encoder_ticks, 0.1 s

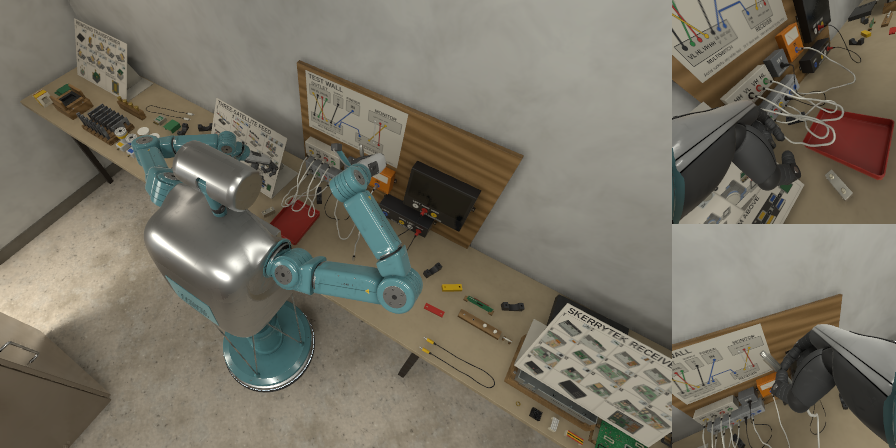R joints 148 73 -87 130 92 -84 117, 392 -244 593, 47 61 -64, 78 -63 -3, 0, tips 18 37 106, 19 53 108, 6 46 62. L joints 53 68 -62 121 74 -48 22, 413 202 185, -14 -23 -96, -84 54 0, 10, tips 17 -29 106, 18 -65 108, 6 -43 74. Torso joints 366. Base. Camera -273 -588 1418, 45 29 -84, 55 -83 1
3732,2882,1058,3522,3089,1090,3378,0,18,37,106,19,53,108,6,46,62,2657,2820,1342,3430,2885,1496,2299,10,17,-29,106,18,-65,108,6,-43,74,366,0,0,2048

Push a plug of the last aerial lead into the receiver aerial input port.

3733,2885,1059,3522,3091,1089,3375,0,19,47,101,21,44,102,6,46,62,2657,2819,1342,3433,2881,1494,2304,11,17,-29,106,17,-65,107,6,-44,74,366,0,45,2048
